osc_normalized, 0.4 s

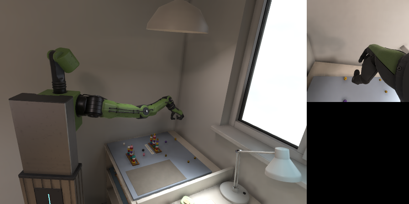R 540 -714 970, 14 -2 -99, 7 -100 3, 17, tips 17 24 106, 17 69 108, 6 43 74, -10 41 66. Base. Camera -880 -464 1624, 94 -3 -33, -1 -100 7

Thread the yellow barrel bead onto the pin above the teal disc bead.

[-0.001, -0.002, -0.228, 0.000, 0.000, 0.000, 0.64, 0.000, 0.000, 0.000, 0.000, 0.000, 0.000, 0.000, 0.000, 0.000, 0.000, 0.000, 0.000, 0.000, 0.000, 0.000]
